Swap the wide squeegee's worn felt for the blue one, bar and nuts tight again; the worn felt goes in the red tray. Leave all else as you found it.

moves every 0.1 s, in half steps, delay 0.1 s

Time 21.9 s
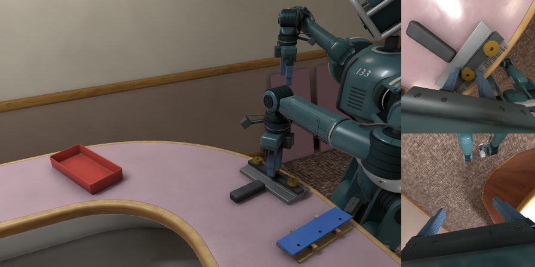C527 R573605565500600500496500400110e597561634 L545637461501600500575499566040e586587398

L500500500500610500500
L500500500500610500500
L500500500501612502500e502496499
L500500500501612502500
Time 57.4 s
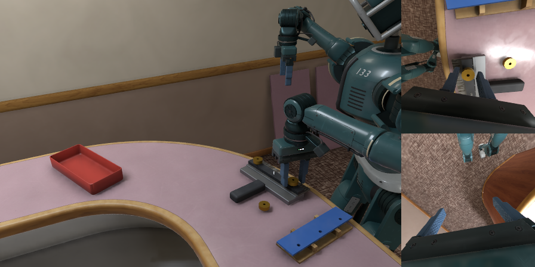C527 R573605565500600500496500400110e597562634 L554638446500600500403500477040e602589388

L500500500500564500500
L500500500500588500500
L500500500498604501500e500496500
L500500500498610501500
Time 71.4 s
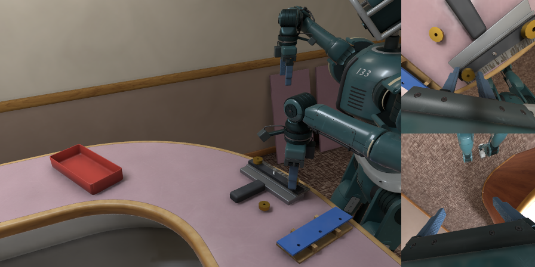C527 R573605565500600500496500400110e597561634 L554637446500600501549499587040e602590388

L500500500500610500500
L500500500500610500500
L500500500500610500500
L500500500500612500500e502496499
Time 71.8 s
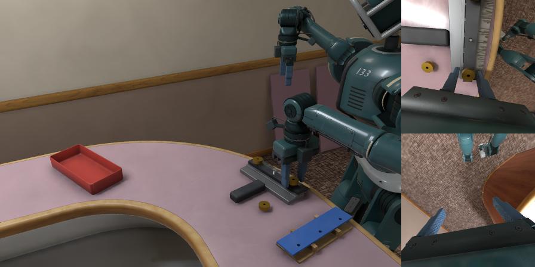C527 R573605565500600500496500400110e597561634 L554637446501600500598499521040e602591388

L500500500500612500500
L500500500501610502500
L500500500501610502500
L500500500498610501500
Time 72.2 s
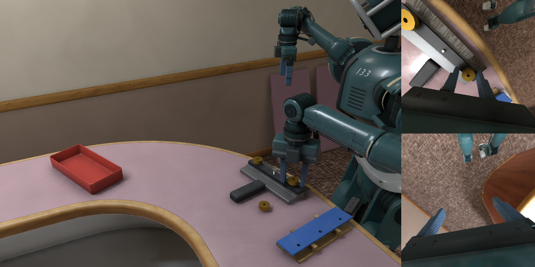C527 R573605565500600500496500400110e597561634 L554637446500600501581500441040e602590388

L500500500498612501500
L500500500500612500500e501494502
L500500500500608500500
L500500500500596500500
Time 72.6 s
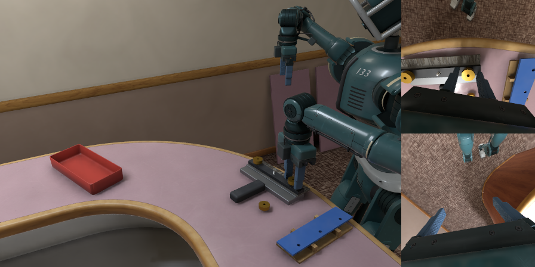C527 R573605565500600500496500400110e597561634 L554637446500600500501500400040e602590388

L500500500500578500484
L500500500500546500500
hold
hold
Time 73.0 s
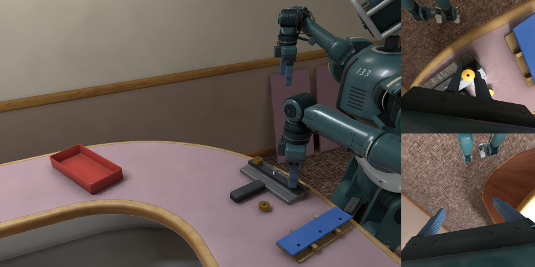C527 R573605565500600500496500400110e597561634 L554637446501600500472501404028e602590388

hold
L500500500500500500495
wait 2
L500500500500450500500
L500500500500400500500
L500500500500384500500
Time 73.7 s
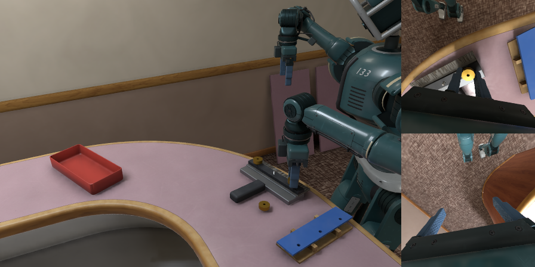C527 R573605565500600500496500400110e597561634 L554637446500600500520500402028e602591388

L500500500500384500500e501494502
L500500500500382500500
L501500502502382499500
L501500502502382499500
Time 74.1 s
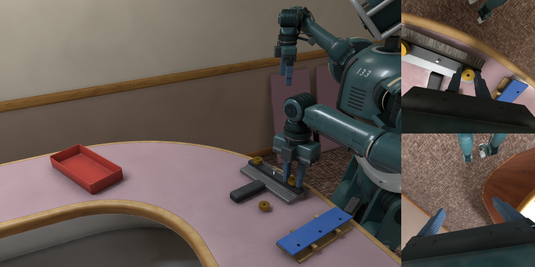C527 R573605565500600500496500400110e597561634 L554637446500600500589500454028e602590388

L501500502502382499500
L501500502502384499500
L499500502502384499500e501492502
L499500502500382500500
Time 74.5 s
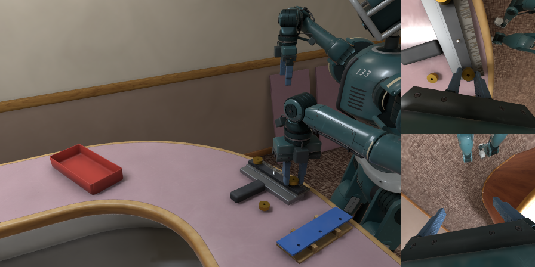C527 R573605565500600500496500400110e597561634 L554637446500600501595500530028e602590388

L498500501500382500500
L498500501502382499500
L498500501502382499500
L498500501502382499500
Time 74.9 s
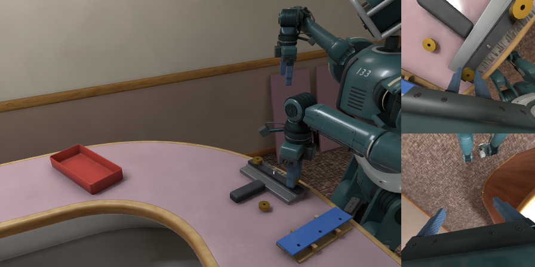C527 R573605565500600500496500400110e597561634 L555637446500600500525500597028e602590388

L498500501500382500500
L498500501500382500500e502492499
L498500499502382499500
L498500499500382500500
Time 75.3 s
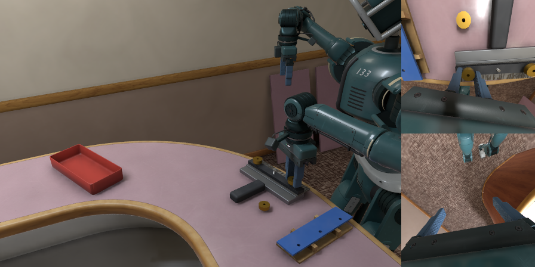C527 R573605565500600500496500400110e597562634 L555637446500600500450500586028e602589388

L498500499500382500500
L498500499500384500500
L499500498500388500500
L499500498500406500500
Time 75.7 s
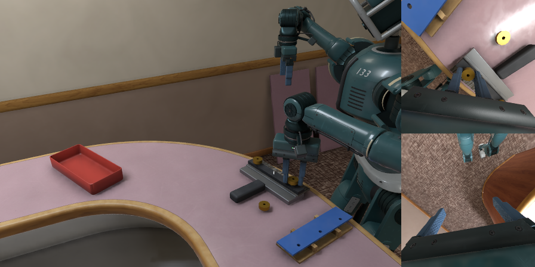C527 R573605565500600500496500400110e598562634 L554637446500600500401500516028e602590388

L499500498500430500500e502494499
L499500498500454500500
L499500498500472500512
L499500498500486500500
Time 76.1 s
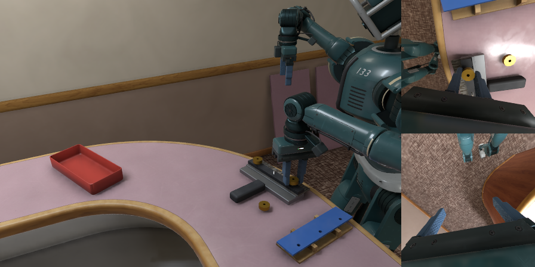C527 R573605565500600500496500400110e597561634 L554637446500600500403500476035e602589388

L500500500
hold
L501500502500506500500
L500500500500530500500
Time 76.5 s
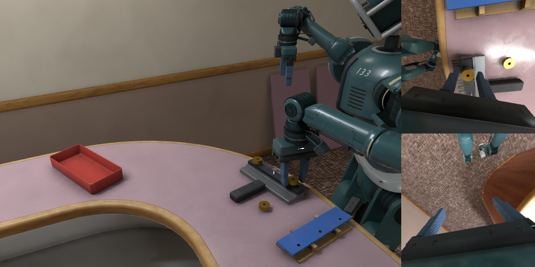C527 R573605565500600500496500400110e597561634 L554637446500600500402500480040e602589388

L500500500500556500500
L500500500500566500500
L500500500500564500484
L500500500500538500500
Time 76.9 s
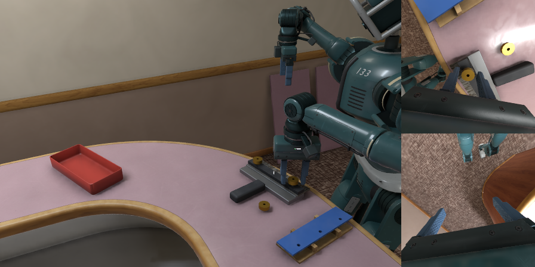C527 R573605565500600500496500400110e597561634 L554637446500600500402500522038e602589388

L500500500500512500500
hold
hold
L500500500500500500495
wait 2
L500498500500466500500
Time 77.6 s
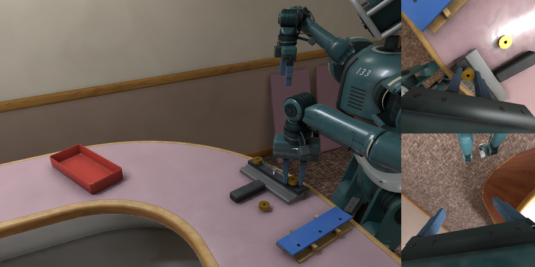C527 R573605565500600500496500400110e597561634 L554637446500600500403500524028e602590388

L500498500500434500500
L500498500500436500500
L500496500500454500500
L500496500500470500500
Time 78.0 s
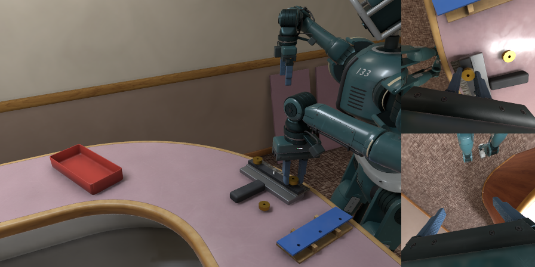C527 R573605565500600500496500400110e597561634 L554636446500600500402500482028e602590388

L500498500500482500500e502494499
L500498500500490500500
hold
hold
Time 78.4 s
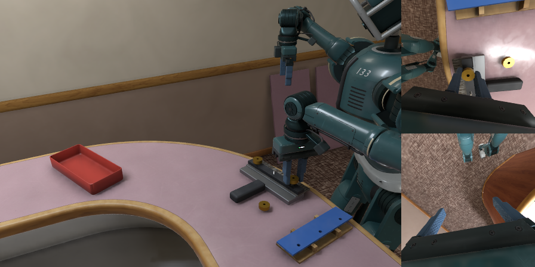C527 R573605565500600500496500400110e597561634 L554636446500600500403500475028e602589388

L499474498500504500500
L494454493500514500500
L481460478500548500500
L467480460500584500500
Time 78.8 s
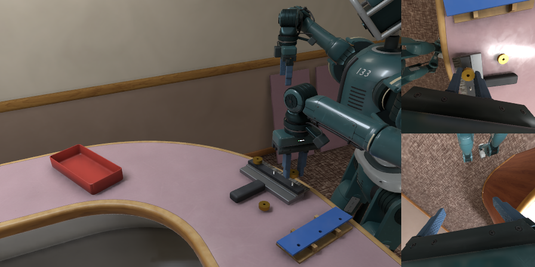C527 R573605565500600500496500400110e597561634 L552629444500600500400500493028e602588389

L460492449500600500500
L460498447498604501500
L458500448498606501500e502496499
L458500450499606502500
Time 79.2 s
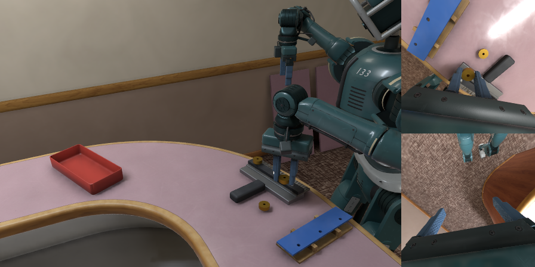C527 R573605565500600500496500400110e597561634 L542628431501600500431500572028e602588388

L458498450499606502500
L460500447498606501500
L458500450500606500500
L459506452501602502500
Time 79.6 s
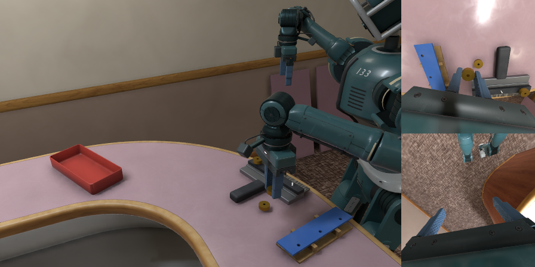C527 R573605565500600500496500400110e597561634 L534628421501600501493500600028e600588389

L467528460499584502500
L477552471499560502500
L489564484500534500500
L496562495
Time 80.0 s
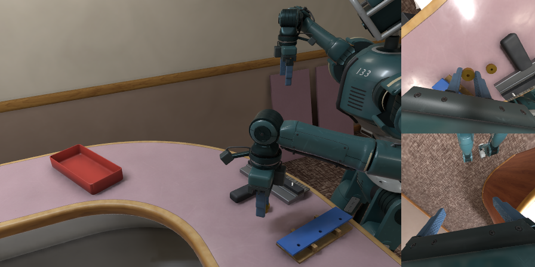C527 R573605565500600500496500400110e597561634 L529638414500600501540499592028e599591390

L500546500
Re500500500 L501528502499500502512e504498499
hold
hold
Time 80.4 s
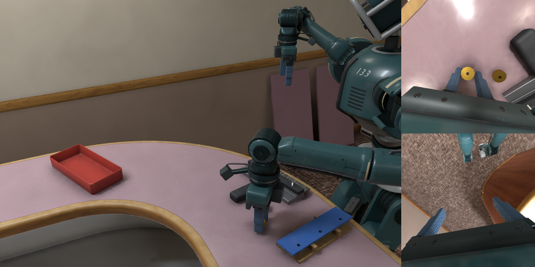C527 R573605565500600500496500400110e597561634 L529645414499600500541500591040e600591389

L500500500
hold
hold
L500476500
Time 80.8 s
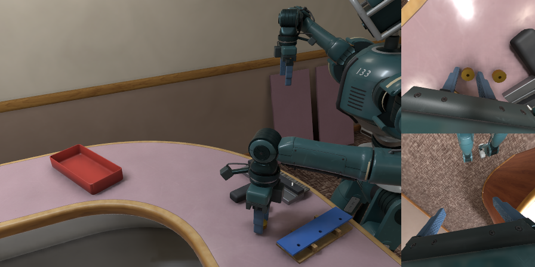C527 R573605565500600500496500400110e597561634 L529645414500600500540500591040e600591389

L501452502499502498500
L503434510499514498500
L502428520500532500500
L503452541500562500500
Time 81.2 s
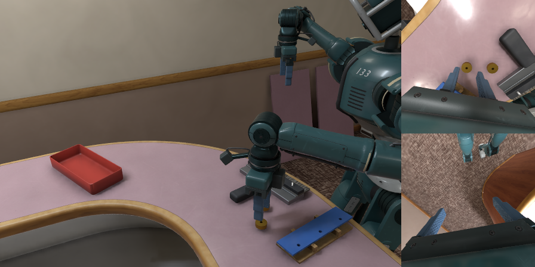C527 R573605565500600500496500400110e597561634 L529630418500600500556500583040e598589390

L506482557500588500500
L506496563500598500500
L506500563500600500500
L506500565500602500500e477496513
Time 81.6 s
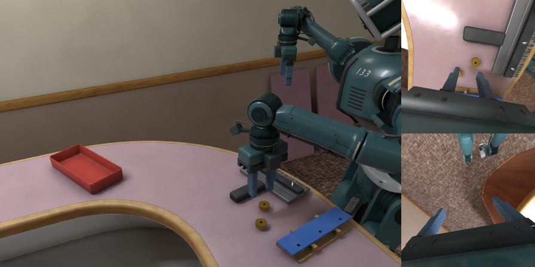C527 R573605565500600500496500400110e597561634 L530629432500600500598500522040e594588392

L506500565500600500500e473492516
L506500563500600500500e473496516
L506500563500600500500e470498519
L506500563500600500500e469496522
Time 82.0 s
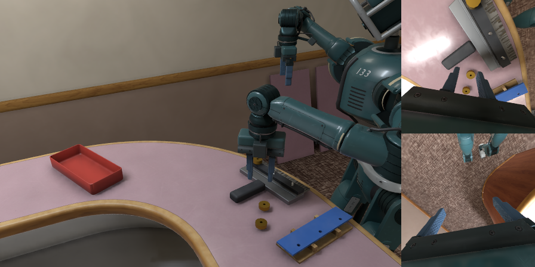C527 R573605565500600500496500400110e597561634 L532629444500600500590500456040e588587396

L506502563500602500500e471496521
L506500563500600500500
L506500563500600500500
L506500563500600500500
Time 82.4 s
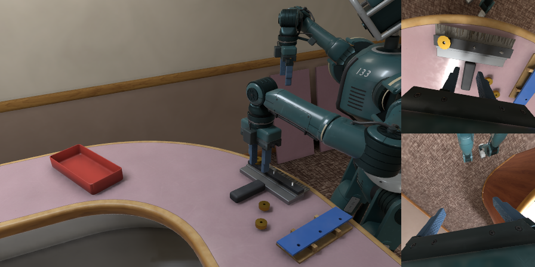C527 R573605565500600500496500400110e597561634 L533629460500600500524500403040e581587402

L506500563500600500500
L506500563501600502500
L505502559501594502500e468496534
L504510543500568500500
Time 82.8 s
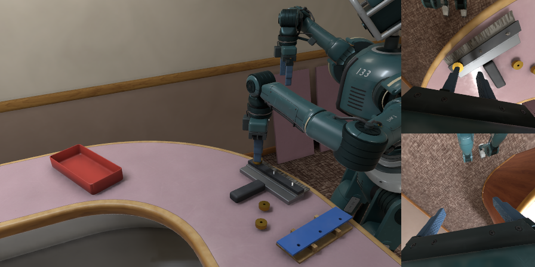C527 R573605565500600500496500400110e597561634 L534630473500600500455500411040e573587409

L503518524500538500500
L503516510500518500500
L501506502
hold
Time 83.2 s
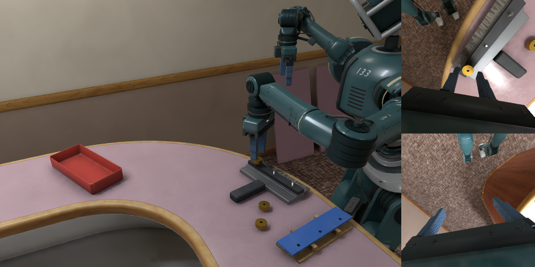C527 R573605565500600500496500400110e597561634 L535632475500600500444500417040e572588411

hold
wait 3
L500510500500512500500
L500520500500524500500
L500526500500518500500
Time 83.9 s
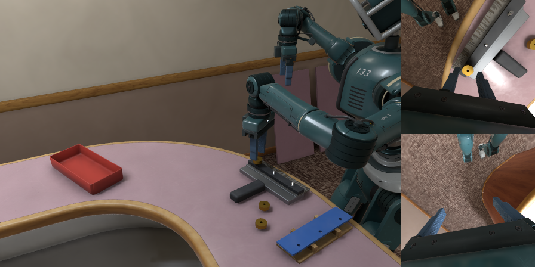C527 R573605565500600500496500400110e597561634 L535634475500600500439500421040e572589410

L500524500
L500516500
L500506500500500500480
hold
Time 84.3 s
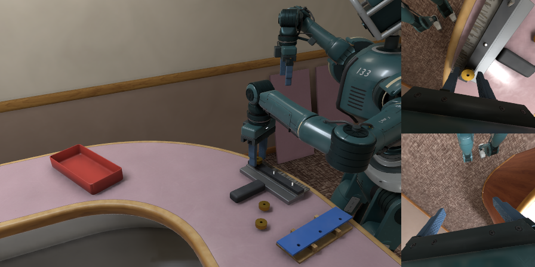C527 R573605565500600500496500400110e597561634 L535638475500600500435500424040e572591410

hold
hold
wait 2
L500504500500498500500
L500506500500494500500
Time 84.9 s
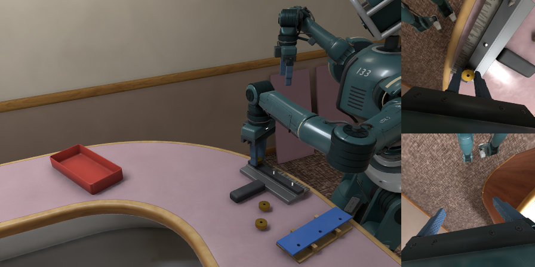C527 R573605565500600500496500400110e597561634 L535638475500600500435500424028e572591410

L500506500500482500500
L500506500500470500500
L500506500500452500500
L500506500500442500500
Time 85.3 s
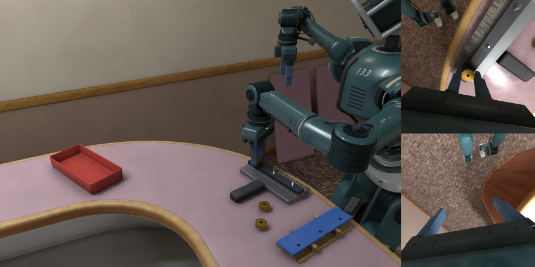C527 R573605565500600500496500400110e597561634 L535638475500600500448500414028e572591410

L500506500500460500500
hold
hold
L500500500
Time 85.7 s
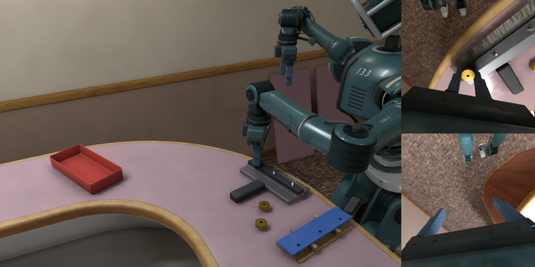C527 R573605565500600500496500400110e597561634 L535638475500600500470500405028e572591410

hold
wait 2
L500504500500452500505
L500506500502402499500
L500506500502386499500
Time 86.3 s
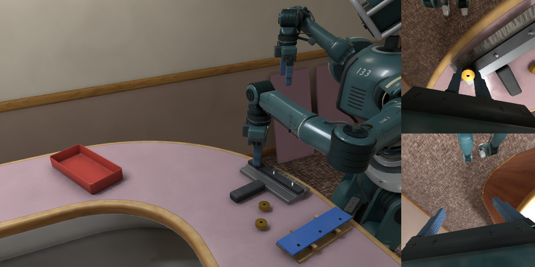C527 R573605565500600500496500400110e597561634 L535638475499600500494500400028e572591410

L500506500501386498500
L500504500501386498500
L500504500500384500500e499494502
L500504500500384500500
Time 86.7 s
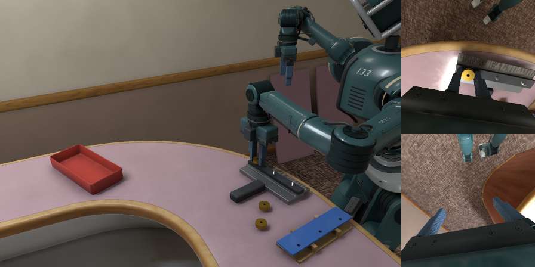C527 R573605565500600500496500400110e597561635 L535638475500600500572500431028e572591410

L500504500502386499500
L500504500502384499500
L500504500501384498500
L500502500499384498500e500494500
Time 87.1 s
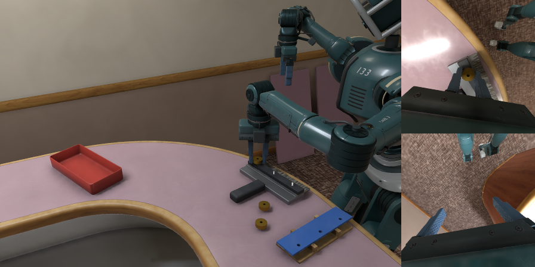C527 R573605565500600500496500400110e597561635 L535638475500600500598500522028e572591410

L500502500499386498500
L500502500500386500500
L500502500500386500500
L500502500502386499500
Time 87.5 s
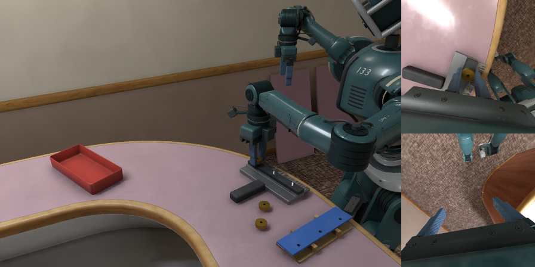C527 R573605565500600500496500400110e597561635 L535638475500600500546500589028e572590410

L500500500502386499500e503494497
L500500500502386499500
L500500500499384498500
L500500500501384498500
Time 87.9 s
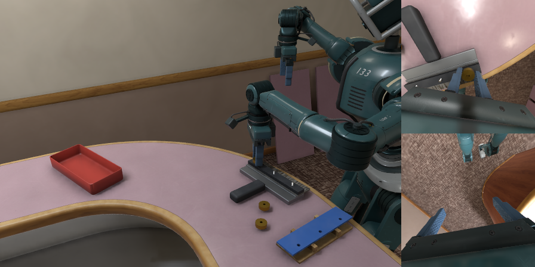C527 R573605565500600500496500400110e597561634 L535638475500600500462500592028e572589410

L500500500502386499500
L500500500500386500500e502490499
L500498500500390500500
L500498500500410500500
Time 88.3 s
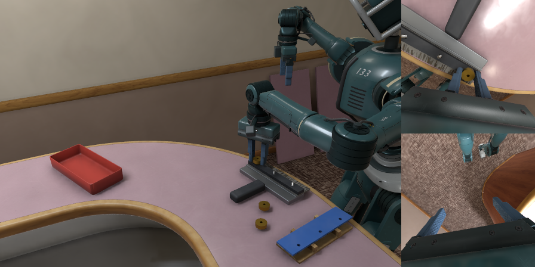C527 R573605565500600500496500400110e598562634 L535638475500600501405500531028e572588410

L500498500500432500500
L500498500500456500500
L500498500500474500512
L500498500500486500500
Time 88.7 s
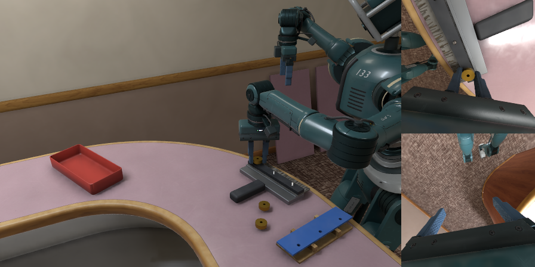C527 R573605565500600500496500400110e598562634 L535638475500600500400500494028e572588410

hold
hold
L500500500500506500500
L500500500500534500500
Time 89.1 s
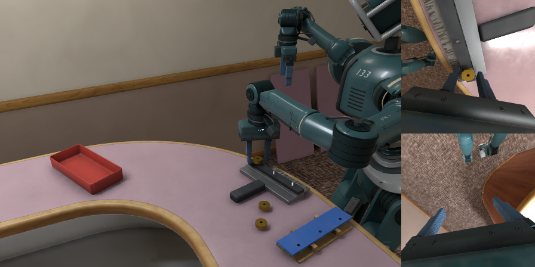C527 R573605565500600500496500400110e598562634 L535638475500600500400500493040e572588410

L500500500500566500500
L500500500500588500500
L500500500500602500500
L500502500500610500500e500496500
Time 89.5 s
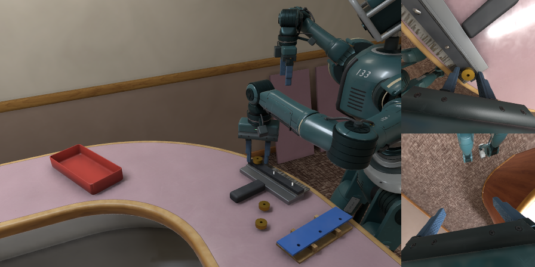C527 R573605565500600500496500400110e598562634 L535637475500600501410500545040e572589410

L500502500500612500500
L500500500501610502500
L500500500501610502500
L500500500498610501500
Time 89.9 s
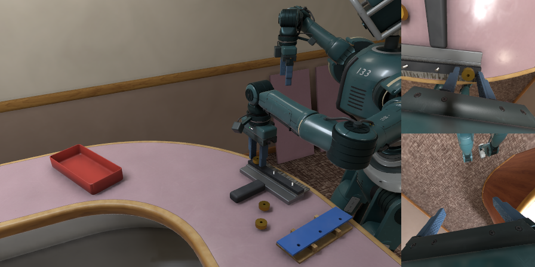C527 R573605565500600500496500400110e597561634 L535638475500600501474499597040e572589410

L500500500498610501500
L500500500500612500500
L500500500500612500500
L500500500500610500500e500498500
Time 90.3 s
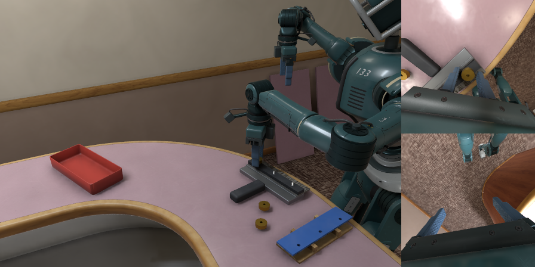C527 R573605565500600500496500400110e597561634 L535638475501600500564499577040e572590410

L500500500501610502500
L500500500501610502500
L500500500500610500500
L500500500500612500500
